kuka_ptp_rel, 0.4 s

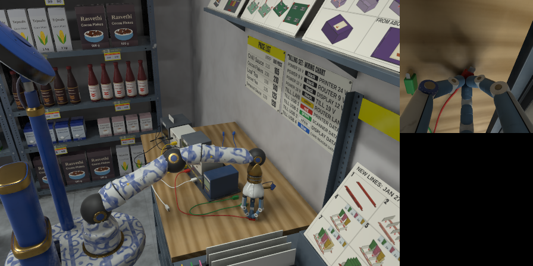R joints -5 65 -50 43 30 88 101, 643 -164 875, -15 -19 -97, -57 -79 24, 2, tips 0 -11 146, 7 4 146, -6 5 146. Torso joints 442. Base. Camera 31 -994 1790, 37 81 -46, 90 -43 -2

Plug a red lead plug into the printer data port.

PTP_REL {A1 7.66, A2 0.43, A3 5.59, A4 -5.44, A5 5.84, A6 5.18, A7 -2.12}
GRIP(4.8)
SET_thumb({thumb_x 0.0, thumb_y -4.4, thumb_z 2.6})
SET_index({index_x 0.1, index_y 1.1, index_z 1.6})
SET_middle({middle_x -2.2, middle_y -0.2, middle_z 1.8})
